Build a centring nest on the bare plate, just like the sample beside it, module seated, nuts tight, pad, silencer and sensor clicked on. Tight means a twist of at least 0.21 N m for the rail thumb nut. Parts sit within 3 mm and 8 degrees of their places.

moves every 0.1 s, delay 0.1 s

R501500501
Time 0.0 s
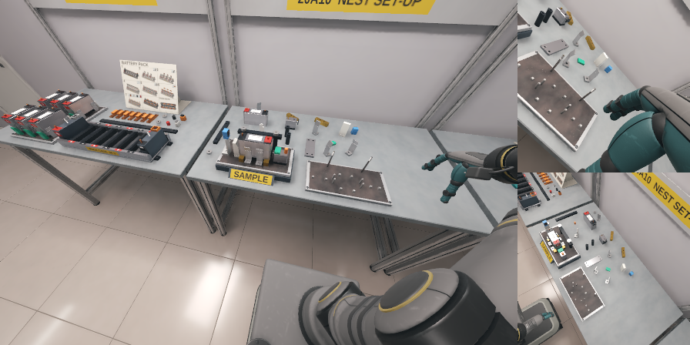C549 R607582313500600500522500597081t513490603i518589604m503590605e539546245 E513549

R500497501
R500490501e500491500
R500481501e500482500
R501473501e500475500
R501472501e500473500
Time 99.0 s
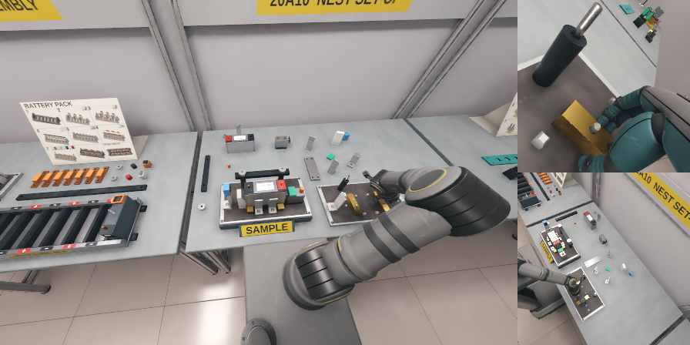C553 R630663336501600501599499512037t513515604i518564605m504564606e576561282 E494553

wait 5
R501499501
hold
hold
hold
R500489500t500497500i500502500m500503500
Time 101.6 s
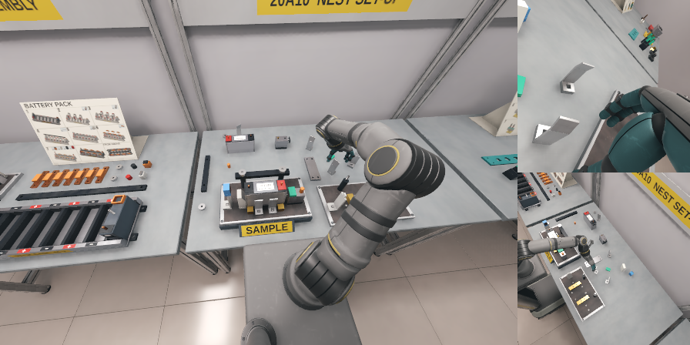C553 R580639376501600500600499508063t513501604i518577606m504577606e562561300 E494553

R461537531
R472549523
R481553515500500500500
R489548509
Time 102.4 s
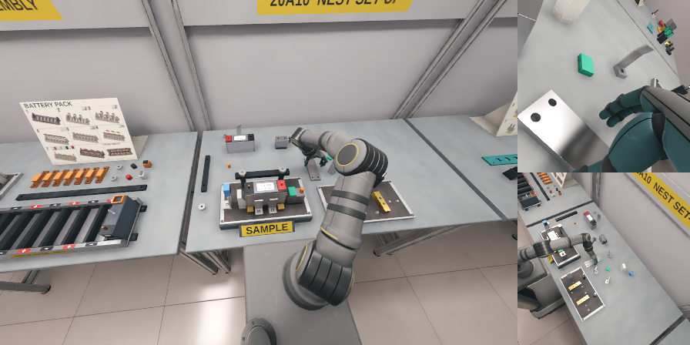C553 R568663386500600500600500507063t513501604i518577606m504577606e560577316 E494553

hold
hold
R501505501
R501511501
R501516501
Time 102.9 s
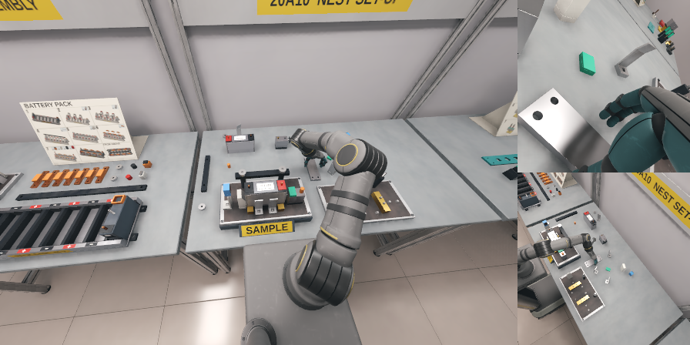C553 R568664386500600500600500507063t513501604i518577606m504577606e560578317 E494553

R501516500
R500512500
hold
R500502500
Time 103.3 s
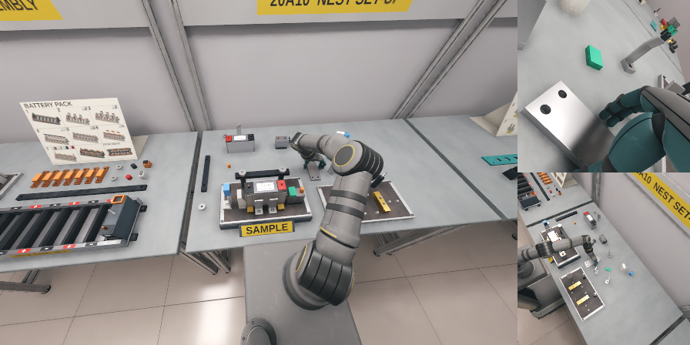C553 R568669386500600500600500507063t513501604i518577606m504577606e560580318 E494553

hold
hold
Rt500506500i500496500m500495500
hold
hold
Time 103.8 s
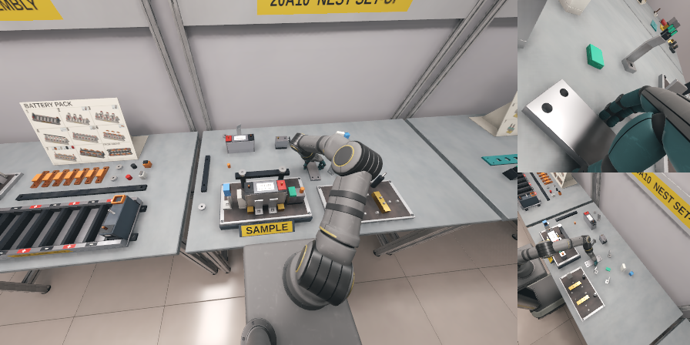C553 R568669386500600500600500507057t513505604i518574606m504575606e560580318 E494553

Rt500505500i500496500m500495500
Rt500505500i500496500m500495500
Ri500496500m500495500
Rt500499500i500496500m500495500
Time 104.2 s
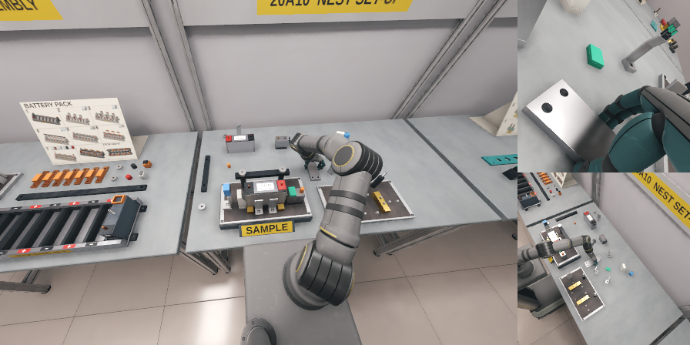C553 R568669386500600500600500507048t513509604i518570606m504570605e560580318 E494553

Ri500496500m500495500
Rt500504500i500498500m500499500
Rt501517498i500493499m500497499
Rt502527495i499487498m500494498
Rt502529494i499484497m500491498
R501495499500501500500i499481497m500489498
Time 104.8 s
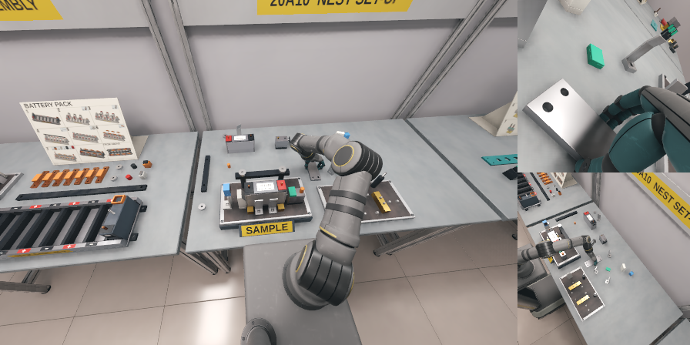C553 R568669386500600500600500507045t513512604i518568605m504569605e560580318 E494553

R503485497500502500500t502528494
R506471494500505500500t502528493m500489498
R511458489500509500500
R515448484500514500500
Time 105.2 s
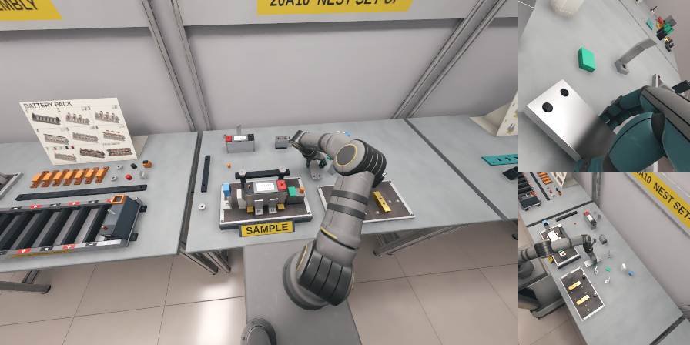C553 R569662385500600500600500503044t513511605i517568605m504568605e560576315 E494553

R519442479500518500500
R522445476500520500500
R524455473500522500500
R526467472500524500500
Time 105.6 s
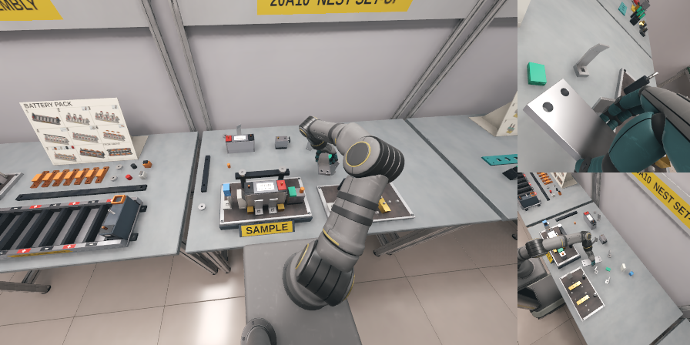C553 R576645377500600501598500481044t513511605i517568606m504568605e561567308 E494553

R526477471500525500500
R526483471499525500500
R526485471499525500500
R527489471499525500500
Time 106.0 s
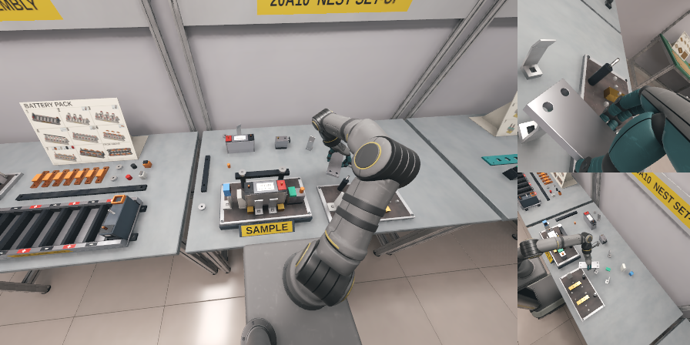C553 R585638368500600500589500454044t513511605i517568606m504568605e562564304 E494553

R527492471500524500500
R527496470500524500500
R526498471500524500500
R526499471500525500500e513502492
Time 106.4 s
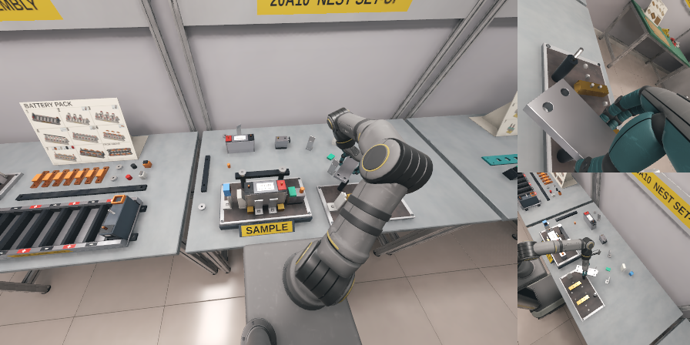C553 R594637358500600501573500432044t513511605i517568606m504568605e565563301 E494553

R526499471500525500500
R526503471499525501500
R526508471499524500500
R526516471499524500500
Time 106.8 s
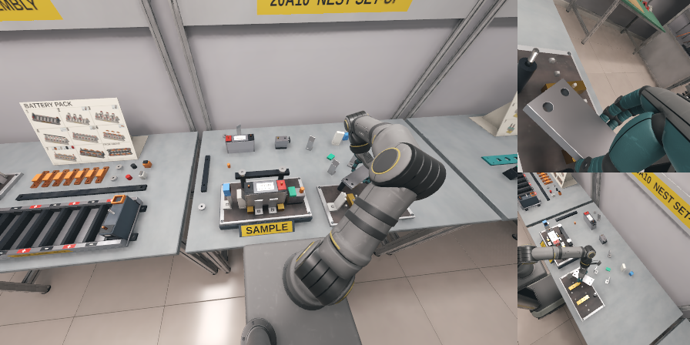C553 R602638349500600500551500414044t513511605i517568606m504568605e569564298 E494553

R526524471500524500500
R525530472500524500500
R524533473500523500500t501528493
R522530476500520500500
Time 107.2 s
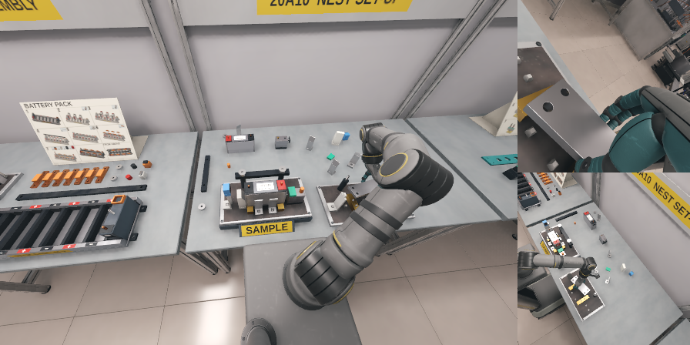C553 R611647339500600500526500403044t513511605i517568606m504568605e575568297 E494553

R517526481500516500500
R512519486500511500500
hold
R503504497500503500500
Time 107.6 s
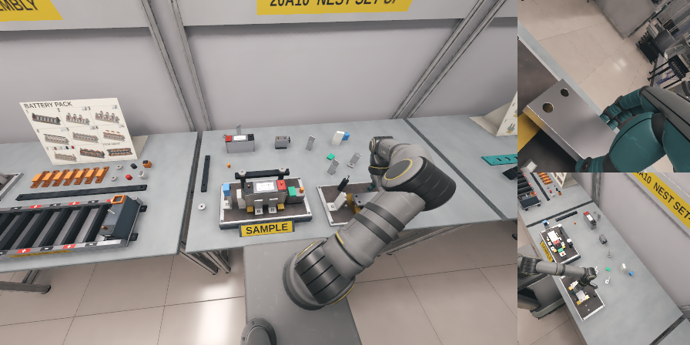C553 R615654334500600500511500401044t513512605i517568606m504568605e579572297 E494553

hold
hold
hold
R498501501
R498503502
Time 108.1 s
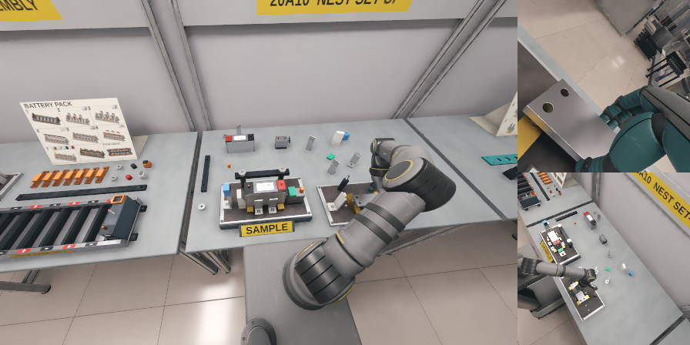C553 R616655334500600500510500400044t513512605i517568606m504568605e579573297 E494553

R498505502
R499506502
R499506501
R499506501
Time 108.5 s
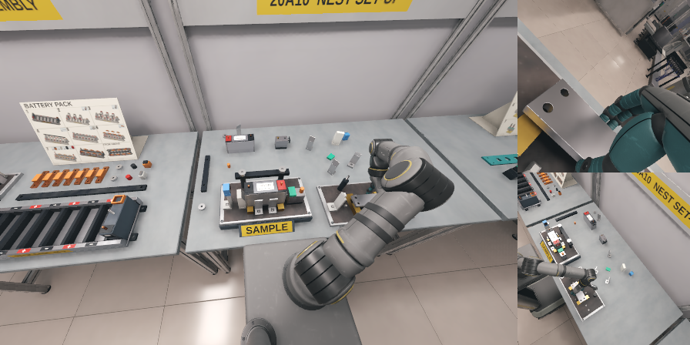C553 R615657334500600500510500400044t513512605i517568606m504568605e579574298 E494553

R500507500
R500508500
hold
hold
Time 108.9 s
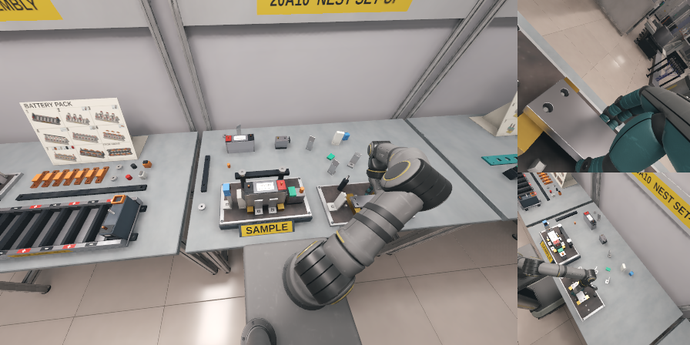C553 R615659334500600500510500400044t512512605i517568605m504568605e580575299 E494553

hold
R499502500t501522496i500486498m500492499
Rt500507500i500495500m500497500
Rt500499500i500501500m500501500
Rt500499500m500501500
Rt500499500i500502500m500502500
Rt500499500i500502500m500503500
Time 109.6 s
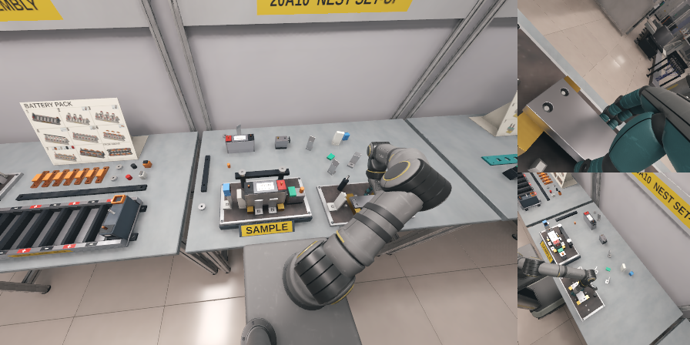C553 R615660334500600500510500400048t513509605i517570606m504570605e580575299 E494553

Rt500494500i500506500m500506500
Rt500490500i500509500m500509500
Rt500493500i500506500m500505500
hold
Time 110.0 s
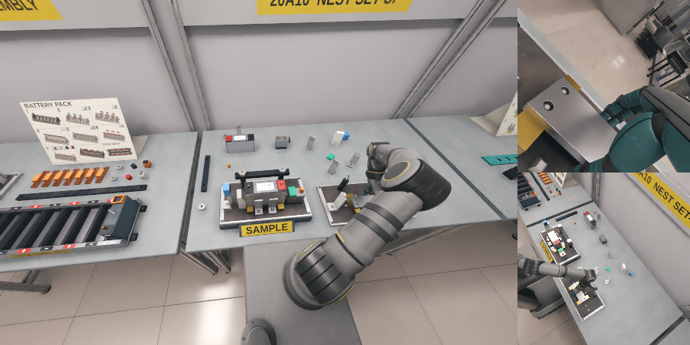C553 R615660334500600500510500400062t513502605i518577606m504577606e580575299 E494553

hold
hold
R500491501t500501500
R500481501t500510501i500494501m500496500
R500468501t500501500i500499500m500499500
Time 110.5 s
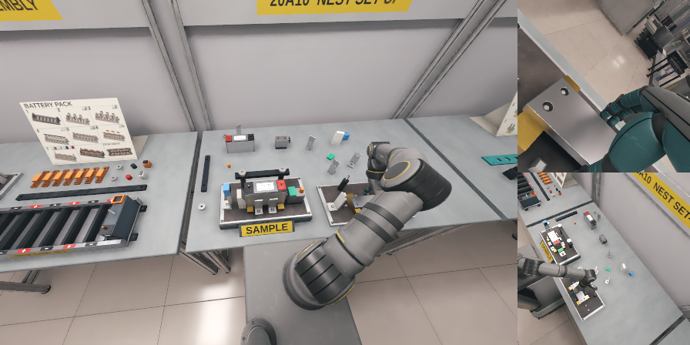C553 R615658334500600500510500400062t513503605i517577606m504577605e580574298 E494553

R500458500t501511500i500493500m500496499
R500452500t500496499i500502499m500502500
R500451500m500502500
R500458500
